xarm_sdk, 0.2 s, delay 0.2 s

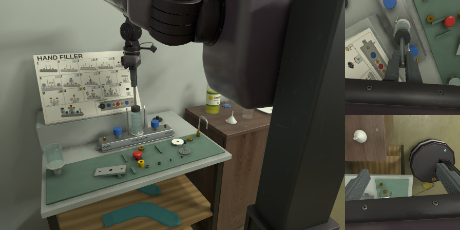R 420 -332 363, -1 0 -100, -96 -26 1, 110. L 556 243 277, 0 0 -100, -93 36 0, 9. Camera -404 382 531, 88 -28 -39, -31 -95 1
right.set_servo_cartesian([419.8, -331.7, 362.6, 179.7, 0.3, -74.8])
right.set_gripper_position(850)
left.set_servo_cartesian([556.2, 243.1, 276.8, -179.8, -0.2, -110.9])
left.set_gripper_position(71)

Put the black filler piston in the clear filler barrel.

right.set_servo_cartesian([419.9, -331.9, 362.4, 179.7, 0.3, -74.8])
left.set_servo_cartesian([556.1, 243.2, 271.4, -180.0, 0.0, -110.9])
left.set_gripper_position(44)
